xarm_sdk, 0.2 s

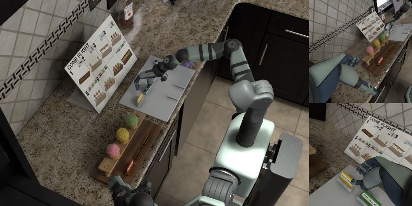R 598 -222 93, 5 43 -90, 98 15 13, 26, tips 12 20 104, 18 58 105, 3 59 105, -10 59 102. L 382 331 258, -14 -39 -91, -94 33 0, 81, tips 13 10 103, 18 -89 104, 3 -90 105, -11 -90 102. Base. Camera 64 819 1506, 25 -56 -79, -90 -43 2
right.set_servo_cartesian([597.7, -222.0, 92.7, 171.8, -24.5, 102.3])
right.set_gripper_position(272)
right.move_thumb(12.2, 20.0, 104.3)
right.move_index(17.7, 58.1, 105.5)
right.move_middle(3.1, 58.6, 105.2)
right.move_ring(-10.4, 58.7, 101.9)
left.set_servo_cartesian([381.7, 330.8, 258.4, -180.0, -24.3, -109.3])
left.set_gripper_position(850)
left.move_thumb(12.6, 10.3, 103.3)
left.move_index(17.8, -89.0, 104.3)
left.move_middle(3.4, -89.5, 105.3)
left.move_ring(-10.6, -90.1, 102.1)
base.move(0.0, 0.0, 0.0)

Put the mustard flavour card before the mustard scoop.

right.set_servo_cartesian([598.3, -220.8, 93.0, 171.8, -24.5, 102.3])
right.set_gripper_position(274)
right.move_thumb(12.3, 19.7, 104.4)
right.move_index(17.7, 58.2, 105.4)
right.move_middle(3.2, 58.0, 105.2)
right.move_ring(-10.4, 58.8, 101.9)
left.set_servo_cartesian([381.7, 330.8, 258.4, -180.0, -24.2, -109.3])
